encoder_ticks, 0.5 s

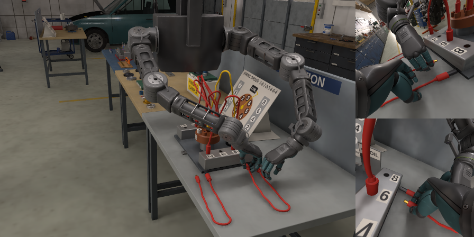R joints 63 -1 -86 48 -79 53 132, 525 140 839, -15 1 -99, 6 100 0, 10, tips 16 36 124, 20 61 126, 4 61 124, -13 57 122. L joints 75 33 -106 53 -44 59 98, 592 208 843, -13 0 -99, -10 99 1, 28, tips 15 -25 124, 21 -68 125, 4 -69 125, -12 -68 122. Torso joints 404. Base. Camera 1510 -372 1500, -90 20 -39, 20 98 2
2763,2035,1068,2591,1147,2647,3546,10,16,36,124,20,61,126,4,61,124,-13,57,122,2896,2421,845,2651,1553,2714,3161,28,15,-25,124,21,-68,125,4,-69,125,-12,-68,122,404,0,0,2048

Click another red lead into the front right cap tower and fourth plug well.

2803,2206,1069,2824,1140,2665,3629,0,17,58,115,20,47,121,4,56,123,-12,55,121,2960,2515,775,2900,1525,2600,3266,28,15,-25,124,21,-68,125,4,-69,125,-12,-68,122,403,0,0,2048
